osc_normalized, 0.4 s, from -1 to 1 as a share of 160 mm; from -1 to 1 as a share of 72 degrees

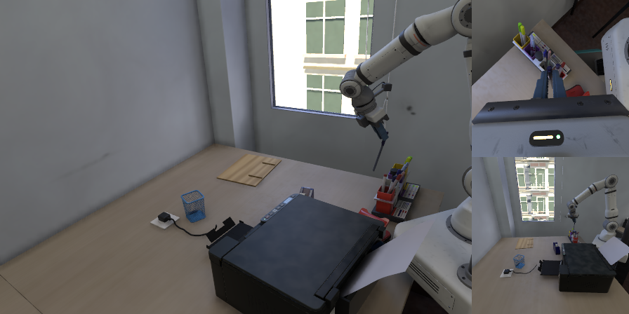R 417 63 303, -7 -51 -86, -100 3 7, 8. Base. Camera -523 786 785, 88 -19 -43, -26 -96 -9

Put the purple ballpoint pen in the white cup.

[-0.012, -0.343, -0.305, -0.082, -0.045, -0.052, 1.00, 0.000, 0.000, 0.000]
